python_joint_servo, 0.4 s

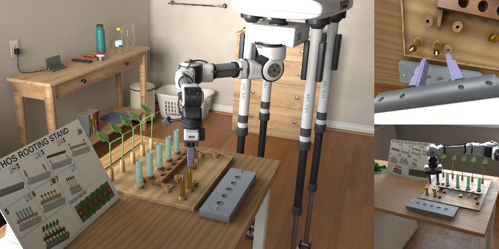R joints 42 90 -88 80 89 -92 -84, 837 -20 127, 1 0 -100, -85 -53 -1, 39. Torso joints 657. Base. Camera 2021 689 775, -80 -49 -35, -53 85 2
arm.servo_j([0.733, 1.571, -1.536, 1.400, 1.560, -1.599, -1.468])
arm.gripper.move(0.039)
torso.move(0.657)
base.move(0.000, 0.000, 0.000)

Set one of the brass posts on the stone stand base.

arm.servo_j([0.736, 1.541, -1.577, 1.395, 1.537, -1.552, -1.474])
torso.move(0.658)
